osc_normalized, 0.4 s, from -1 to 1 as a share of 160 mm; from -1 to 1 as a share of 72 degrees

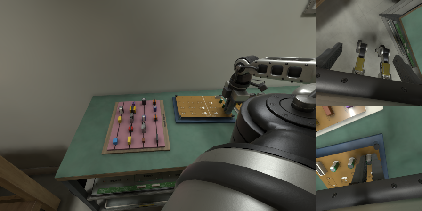R 152 -615 867, 0 0 -100, -64 77 0, 11. L 388 112 1022, 0 0 -100, 0 -100 0, 110. Base. Head -50 40. Camera 95 -67 1275, 49 -59 -64, -77 -64 0

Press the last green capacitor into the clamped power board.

[0.000, 0.000, 0.000, 0.002, 0.000, 0.000, 0.52, 0.000, 0.000, 0.000, 0.000, 0.000, 0.000, -1.00, 0.000, 0.000, 0.000, 0.000, 0.000]
